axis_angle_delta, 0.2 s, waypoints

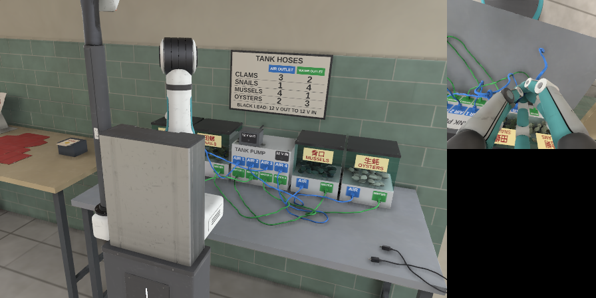R 395 184 287, 0 1 -100, 64 76 0, 0, tips 0 -4 148, 10 -6 144, 8 10 145, -1 7 149, -9 0 149. Base. Camera -838 -469 751, 88 32 -34, 35 -94 2

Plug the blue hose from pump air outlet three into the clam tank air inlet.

position: 0.0 0.0 0.1; rotation: -0.07 -0.27 0.96 0.3; gripper: 2.7; thumb: 0.0 2.5 -1.7; index: -2.3 1.0 -1.8; middle: -1.8 -2.2 -2.0; ring: 1.8 -3.0 -2.6; little: 3.3 0.7 -2.7
base: 0.0 0.0 0.0
